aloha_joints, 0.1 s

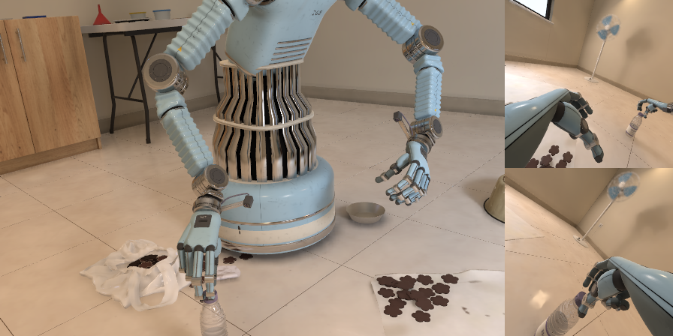R joints 2 45 -13 75 132 38 -50, 386 -567 209, 8 -10 -99, 64 -76 13, 44, tips 16 59 128, 26 119 127, 7 119 127, -9 63 72, -20 61 63. L joints 68 43 -88 74 20 24 89, 503 -67 299, -56 -61 -56, -74 67 3, 82, tips 16 -40 127, 25 -138 127, 7 -139 127, -11 -139 122, -28 -142 106. Torso joints 23. Camera 1053 -1039 739, -69 64 -32, 70 71 -7
[1.183, 0.743, -1.536, 1.287, 0.343, 0.419, 1.555, 0.76, 0.016, -0.040, 0.127, 0.025, -0.138, 0.127, 0.007, -0.139, 0.127, -0.011, -0.139, 0.122, -0.028, -0.142, 0.106, 0.028, 0.788, -0.230, 1.305, 2.308, 0.663, -0.874, 0.41, 0.016, 0.059, 0.128, 0.026, 0.119, 0.127, 0.007, 0.119, 0.127, -0.009, 0.063, 0.072, -0.020, 0.061, 0.063, 0.023]

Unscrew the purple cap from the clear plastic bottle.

[1.182, 0.743, -1.537, 1.286, 0.343, 0.420, 1.555, 0.75, 0.016, -0.040, 0.127, 0.025, -0.139, 0.127, 0.007, -0.139, 0.127, -0.011, -0.139, 0.122, -0.028, -0.143, 0.106, 0.062, 0.759, -0.238, 1.233, 2.251, 0.640, -0.831, 0.37, 0.016, 0.061, 0.128, 0.025, 0.117, 0.127, 0.006, 0.118, 0.127, -0.009, 0.064, 0.072, -0.019, 0.061, 0.063, 0.023]
